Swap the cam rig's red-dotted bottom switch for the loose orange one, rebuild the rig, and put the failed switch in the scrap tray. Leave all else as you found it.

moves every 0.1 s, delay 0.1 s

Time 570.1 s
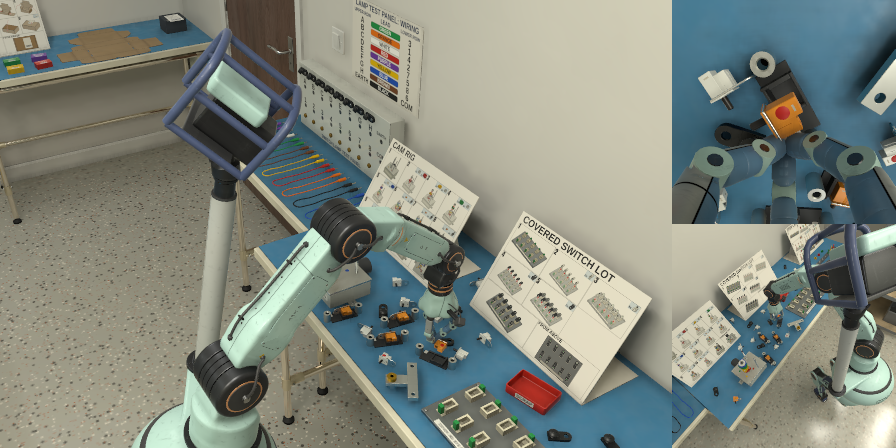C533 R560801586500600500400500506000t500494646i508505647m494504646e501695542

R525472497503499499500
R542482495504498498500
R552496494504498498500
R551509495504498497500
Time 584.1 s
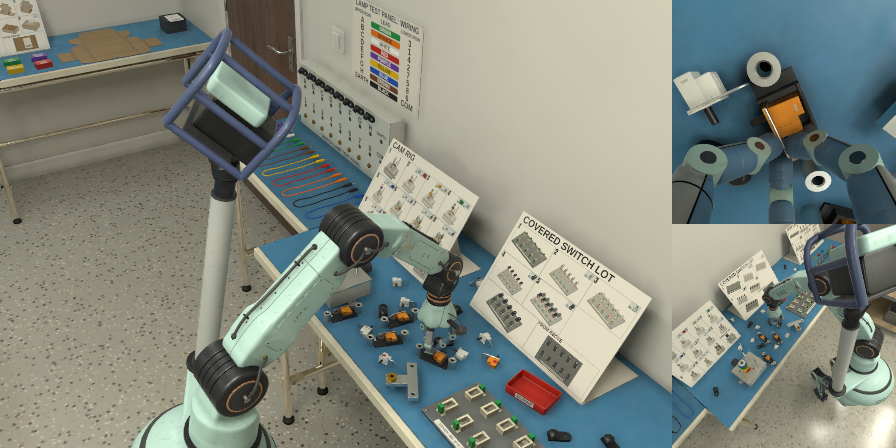C533 R560814586499600494400499497005t500489646i509504645m490503645e505700546

Ri509506502m495505501
Rt500498500i508506502m499502501
Ri507505502
Ri506505502
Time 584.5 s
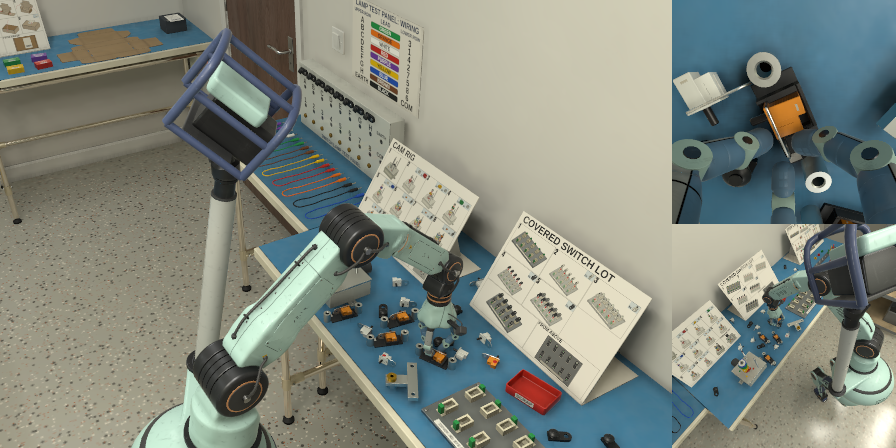C533 R560814586499600494400499497019t500482646i514508645m484509646e505701546

Ri505504503
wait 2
R499494500i504503503
R499487500
R500483500i499500500
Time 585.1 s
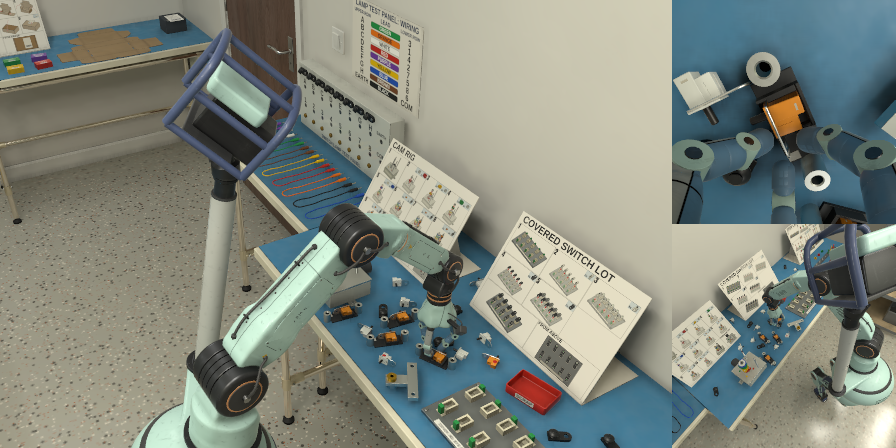C533 R560813586499600494400499497021t500483646i518511647m485508647e505700546

R500484500i496498499
R500490500i496497498
hold
hold
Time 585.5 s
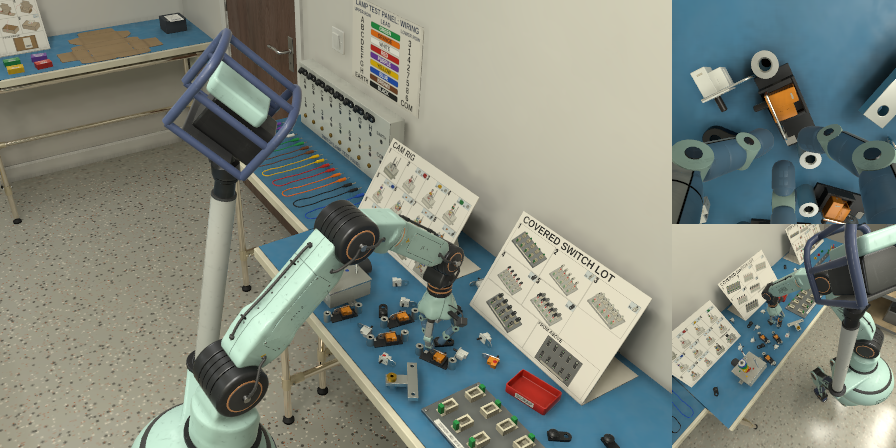C533 R559807586499600494400499497020t500483646i516510647m485508647e503697544

hold
R500486500
R500473500i499500500
R500479500
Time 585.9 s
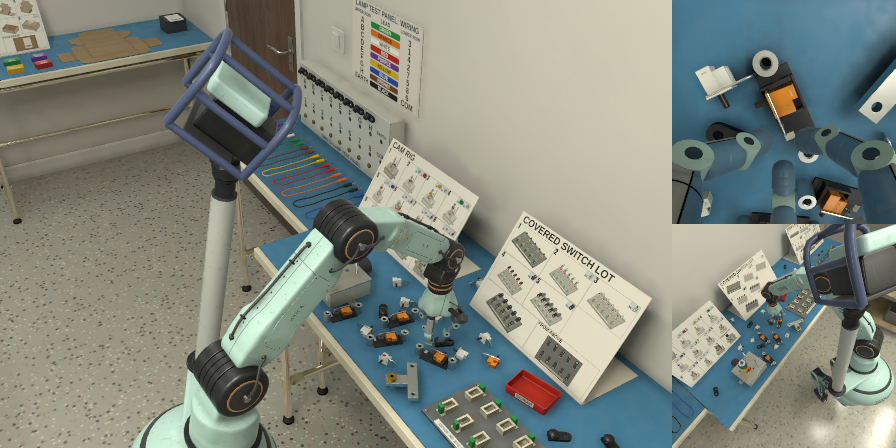C533 R560803586499600494400499497019t500483646i515509646m485508647e502696544

R500494500
hold
hold
R499490498504521497500t500494500i506503500m495504500
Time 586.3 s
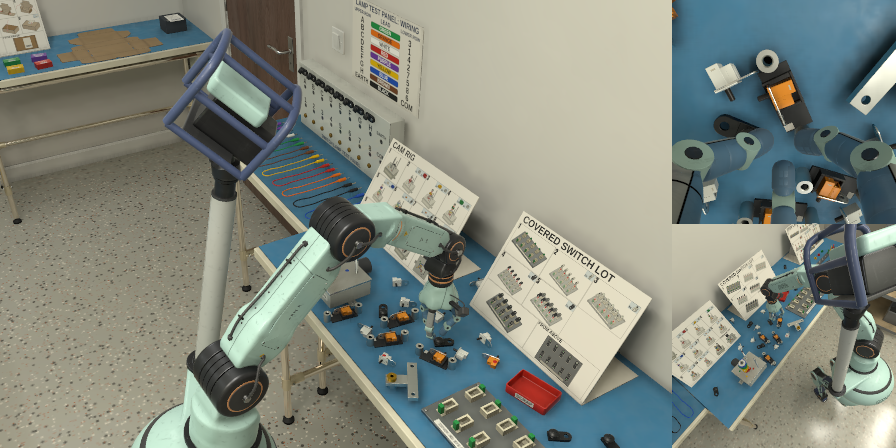C533 R560799586499600494400499497018t500483646i515509646m485508647e500695543

R499480497509542494500t500482500i516509500m484510500
R499477495512549494500t500471500i526515500m475515500
R499477495513550495500t500464500i532518500m468518500
R499478496514550498500t500463500i534520500m466519500
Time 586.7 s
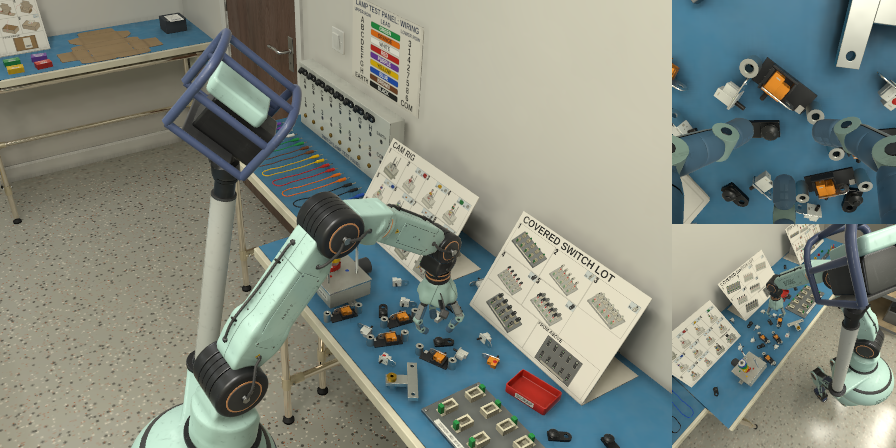C533 R559791584507600507415502553060t500461647i532519647m468519647e495688537

R499477497516550500500t500466500i534519499m466519499
R499477496517549503500
R499478496518547505500t500487499i512507499
R500480496520547509500
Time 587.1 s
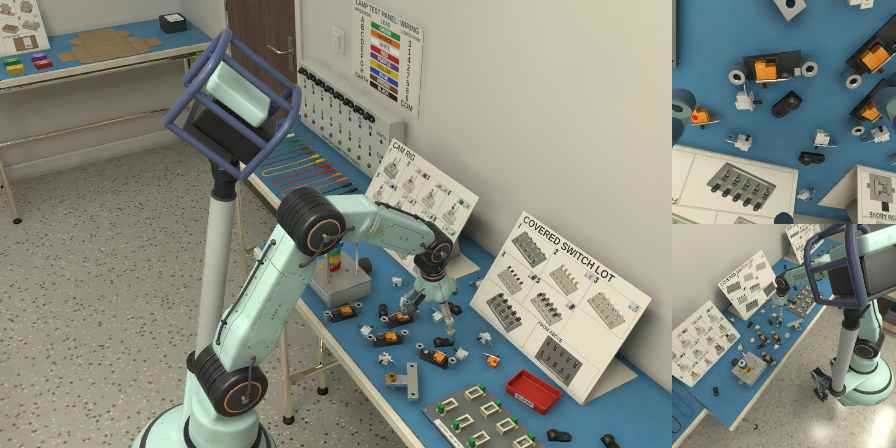C533 R559781583517596523474482595142t500422647i569540647m431540647e486680528

R500483496522544513500m499501500
R500486496523543515500
R499489496523543516500
R499493496523542517500
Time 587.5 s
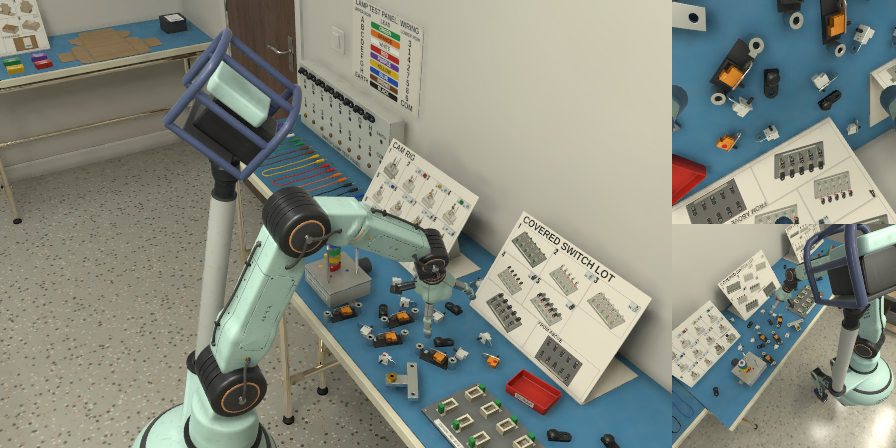C533 R559774582521588542544453577142t500418646i571541647m429541646e479676522

R499496496523541518500
R499501497524540519500
R499505497525539519500
R499508496525539520500
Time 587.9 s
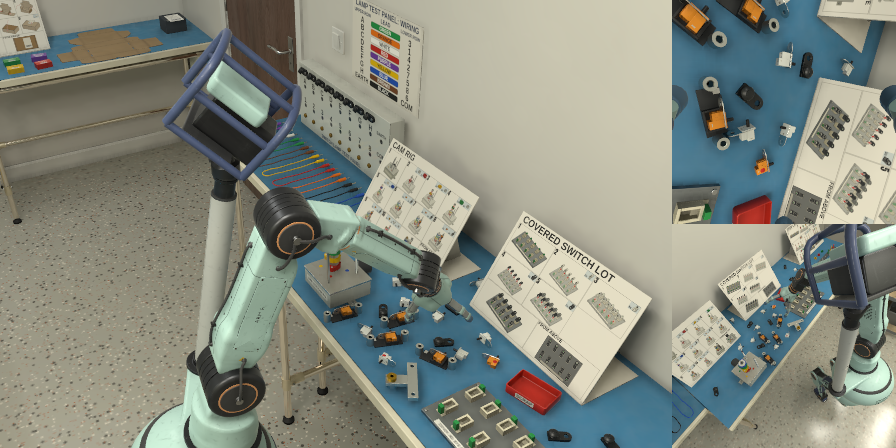C533 R559773581529577557588455516142t500418646i571541647m429541646e476674518

R498511497526538521500
R499515497527537522500
R499518497528537523500
R499521497529534524500
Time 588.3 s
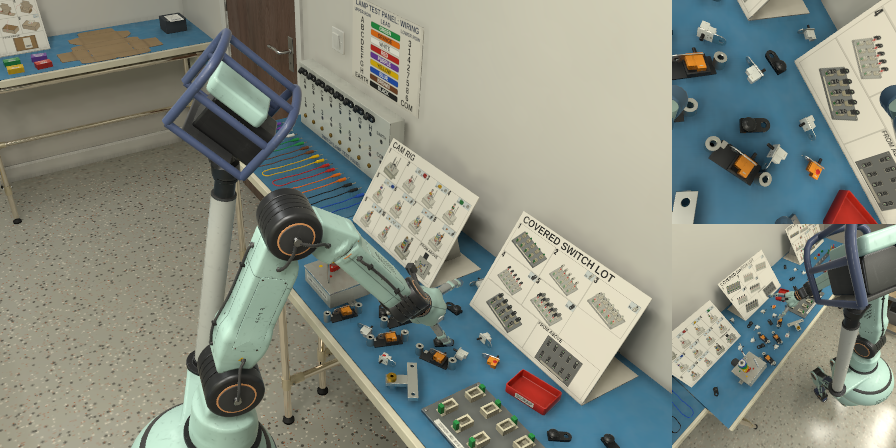C533 R558778580541564566588493452142t500418646i571541647m429541646e477675518

R499523496532531526500
R501523496534527527500
R500524497535525529500
R500524497536523530500
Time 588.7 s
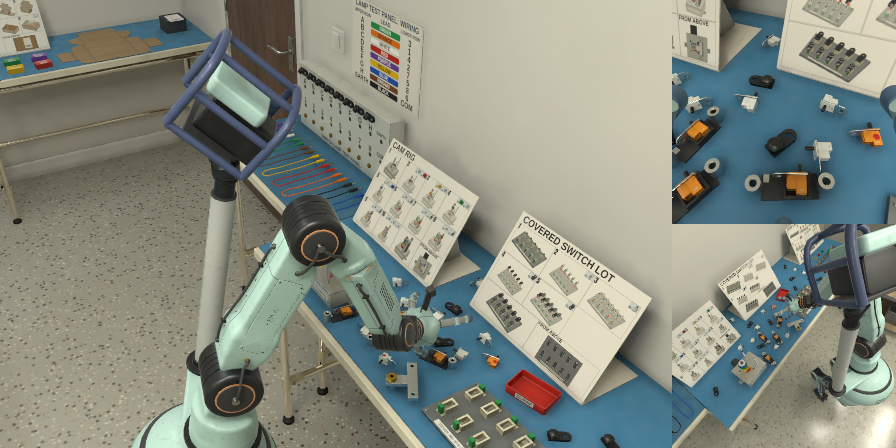C533 R558788579549548573550553432142t500418646i571541647m429541647e487680520

R499523497536520530500
R499524497536518531500
R499523497534515529500
R500514498521509518500
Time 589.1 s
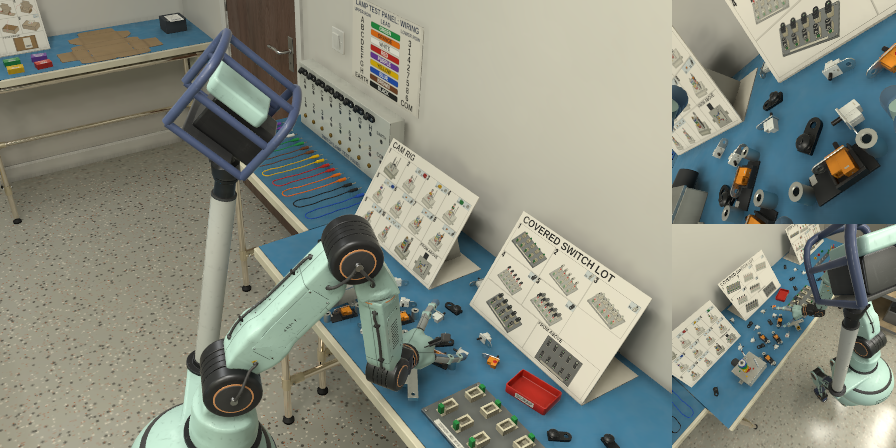C533 R558798577553530579497594466142t500418646i571541647m429541647e505692522

hold
hold
hold
R502508504500499500500
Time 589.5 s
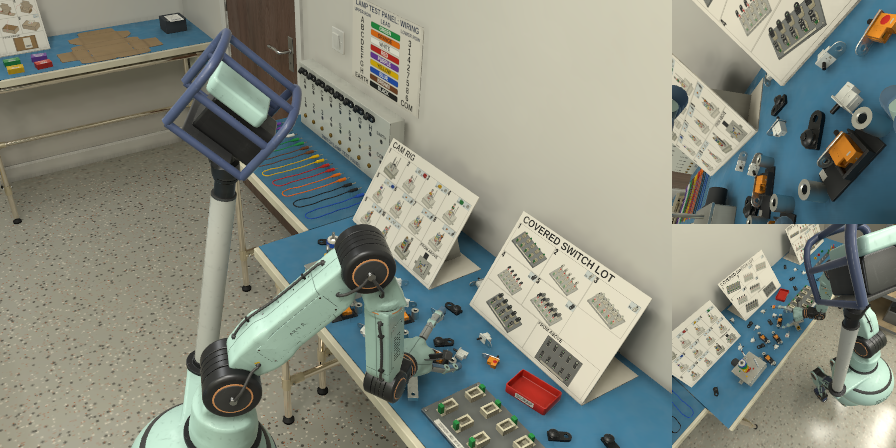C533 R558800577554526580485597479142t500418646i571541647m429541647e511698523

R504515508
R505515509
R505512509500500499500
R503507505
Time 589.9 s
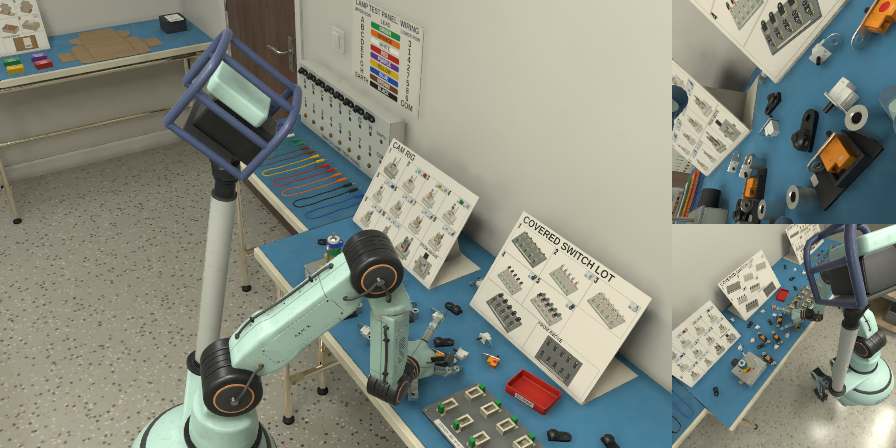C533 R560805580553526581485597479142t500418646i571541647m429541647e515702525

hold
hold
hold
R501500501t500505500i495497500m505497500
R501501502t500513500i490494500m511494500
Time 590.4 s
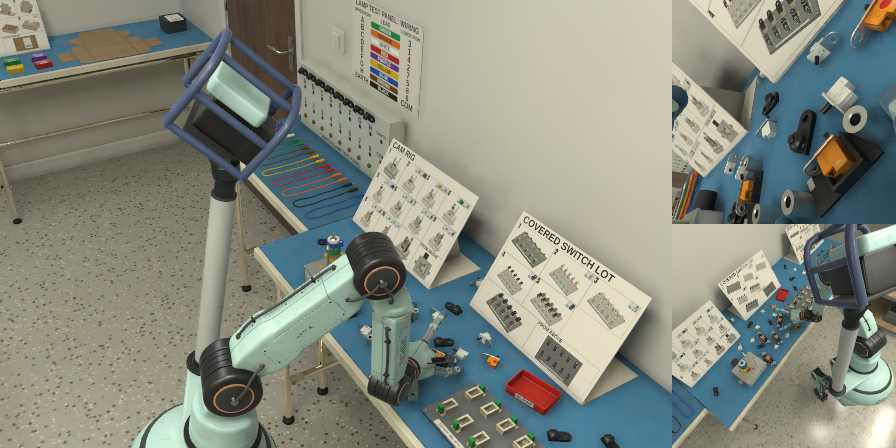C533 R560806581554525581486597479142t500418647i571541647m429541647e516704526

Ri490494500m510494500
Rt500510500i491495500m509495500
Rt500506500i502502500m499501500
Rt500505500
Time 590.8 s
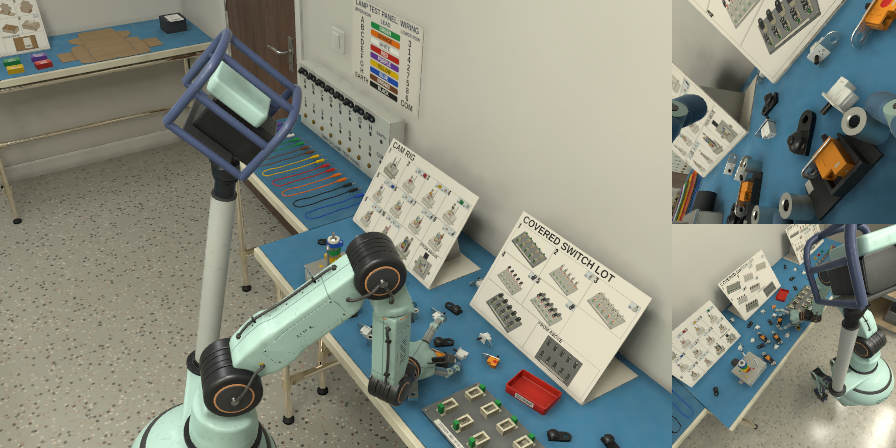C533 R561807582554525580486597479124t500433647i562535646m438535646e516705526

Rt500505500
Rt500501500i498499500m502499500
Rt500497501i492495502m508495502
Rt500498500i497498500m504498500
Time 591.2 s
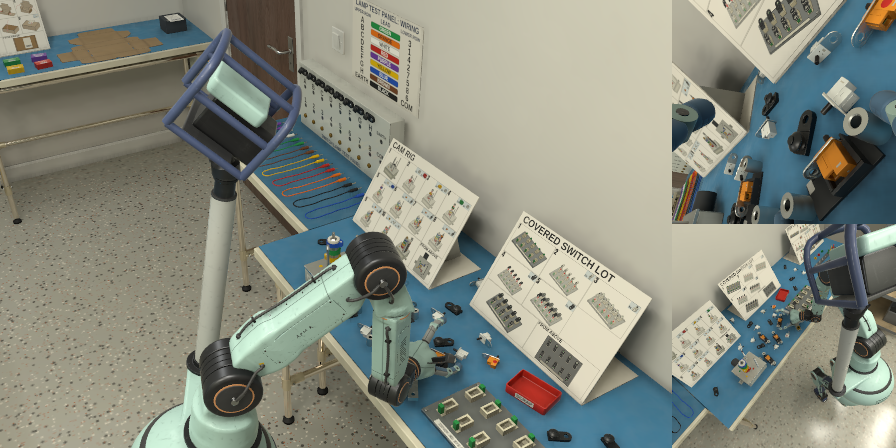C533 R561806582554525581486597479124t500437647i564537647m437536647e516705526

Ri501500500m499500500
hold
Rm499501500
Rt500501500
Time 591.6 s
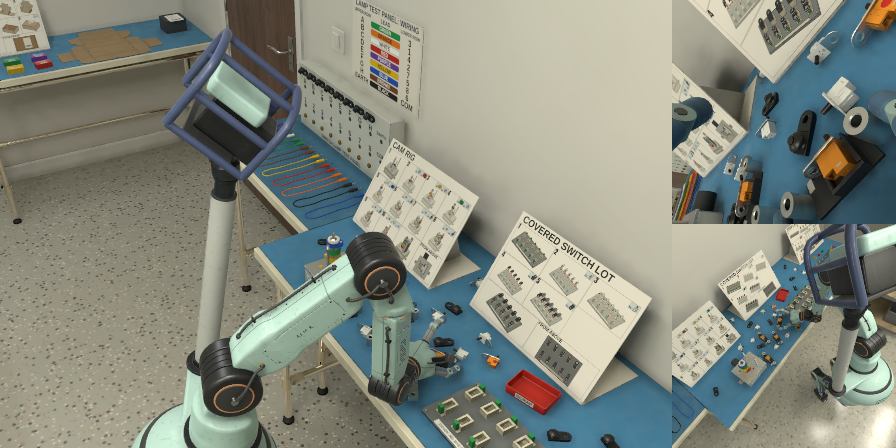C533 R561806582554525581486597479125t500436647i564537647m437536647e516705526

hold
Rt500499500i496498501m504498501
Rt500504501i489494503m511494503
Rt500510501i482490503m519490503
Rt500512501i480489503m520489502
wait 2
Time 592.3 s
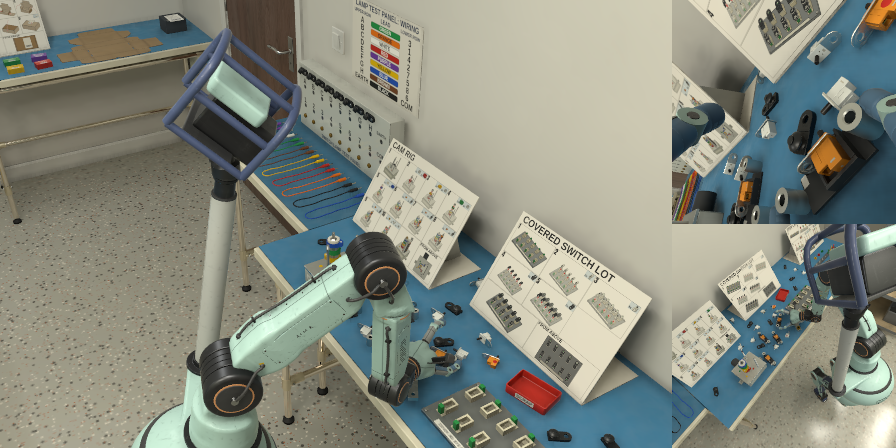C533 R561807582554525581486597479111t500446648i562530648m440529648e516705526

Rt500501500
hold
hold
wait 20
R500487500
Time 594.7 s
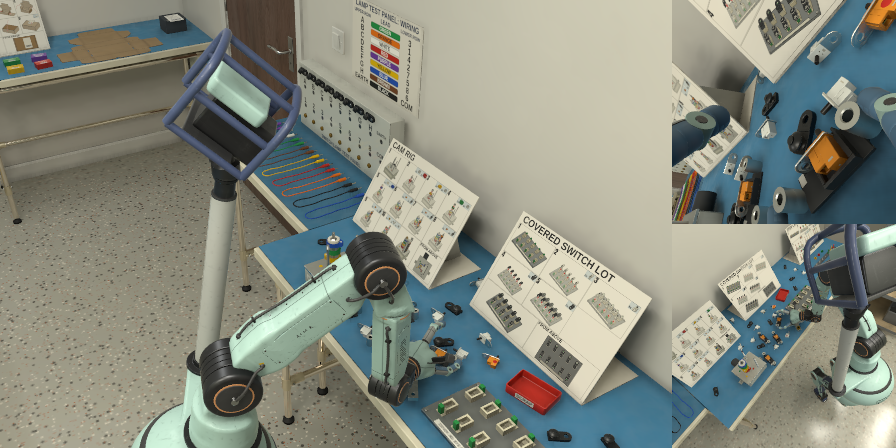C533 R561807582554525581486597479109t500448648i562529648m440528648e516705526

R500475500500499500500
R497470503500498500500
R493468508499496501500
R484469519498491501500
